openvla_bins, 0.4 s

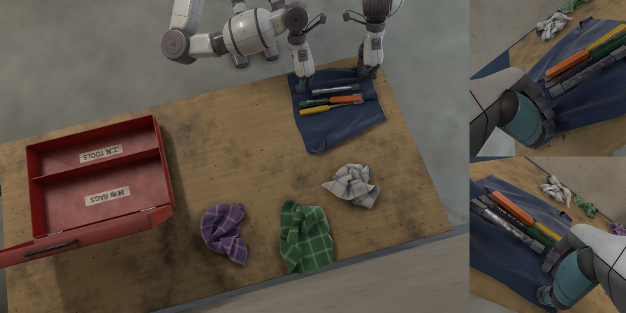R 251 -291 1335, 2 31 95, 18 93 -31, 28, tips 21 32 153, 30 80 155, 6 81 154. L 486 -328 1341, 4 32 95, -17 -93 32, 0, tips 23 -51 149, 30 -69 152, 6 -70 151. Base. Camera 2020, -4 -29 -96

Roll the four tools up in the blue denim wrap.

129 131 127 128 128 128 29 128 132 128 128 123 128 128 124 128 129 131 130 128 128 128 0 128 125 128 128 132 128 127 131 128 128 128 128
